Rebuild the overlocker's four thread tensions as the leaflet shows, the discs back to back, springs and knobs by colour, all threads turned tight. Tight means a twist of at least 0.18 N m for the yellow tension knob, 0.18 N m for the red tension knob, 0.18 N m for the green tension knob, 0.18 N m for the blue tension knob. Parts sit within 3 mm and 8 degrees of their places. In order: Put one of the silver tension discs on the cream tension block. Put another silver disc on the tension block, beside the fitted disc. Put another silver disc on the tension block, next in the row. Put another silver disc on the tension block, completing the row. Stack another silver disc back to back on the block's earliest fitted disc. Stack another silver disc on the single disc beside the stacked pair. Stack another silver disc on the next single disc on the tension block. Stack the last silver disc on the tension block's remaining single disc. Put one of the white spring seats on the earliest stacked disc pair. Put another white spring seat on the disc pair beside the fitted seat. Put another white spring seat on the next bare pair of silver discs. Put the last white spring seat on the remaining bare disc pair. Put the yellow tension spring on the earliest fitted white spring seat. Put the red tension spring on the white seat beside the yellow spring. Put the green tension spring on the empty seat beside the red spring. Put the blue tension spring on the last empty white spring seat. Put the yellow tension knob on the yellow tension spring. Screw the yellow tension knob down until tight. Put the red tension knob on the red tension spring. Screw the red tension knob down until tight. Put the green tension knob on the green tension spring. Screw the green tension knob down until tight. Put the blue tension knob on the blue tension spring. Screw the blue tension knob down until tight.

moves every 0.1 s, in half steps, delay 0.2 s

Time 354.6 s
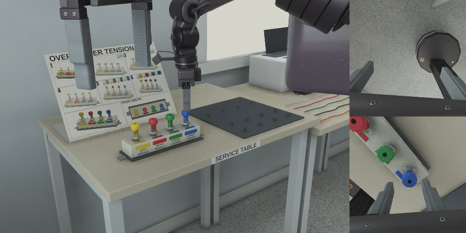C520 R505586511500600500498500600045e567493543 L480524358500600500544500590110e543449316

R550472431500472500500e497464490
R542478444499482498500e493468490
R530484460499490498500e494482493
R520492475e498492499
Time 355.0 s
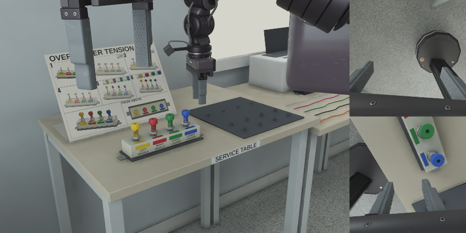C520 R515577498500600500475499597045e568482541 L480524358500600500544500590110e543449316

R511496488
hold
R504498499
hold
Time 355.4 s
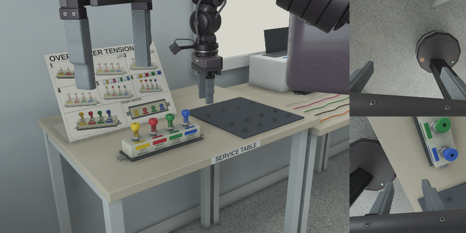C520 R518575493501600500472500596045e567480540 L480524358500600500544500590110e543449316

R500498500500500500493
R485500498498494501500
R465504496498488501500
R440506495500486500500
R419506493501484502500
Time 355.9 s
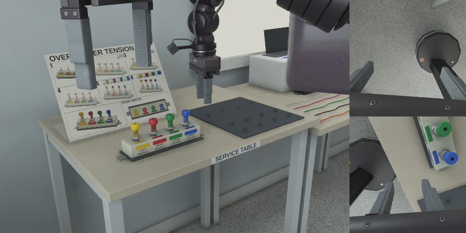C520 R516576492501600500469501595039e566480540 L480524358500600500544500590110e543449316

R405508491501484502500e430500456
R399510491500486500500e426502447
R397510491500486500500e428506442
R399510491501484502500e431510435
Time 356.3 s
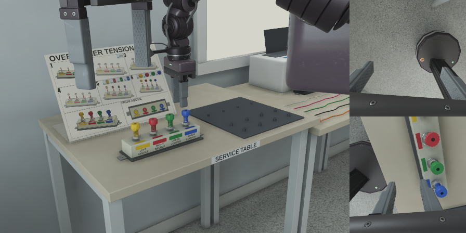C520 R497577491501600500458500591038e554480533 L480524358500600500544500590110e543449316

R402518492
R407532495501496502500
R434548497
R470560498
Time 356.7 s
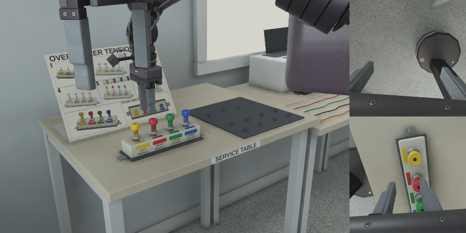C520 R474581488501600500450501587038e538482519 L480524358500600500544500590110e543449316

R494552502
R506534505
R505516503
hold
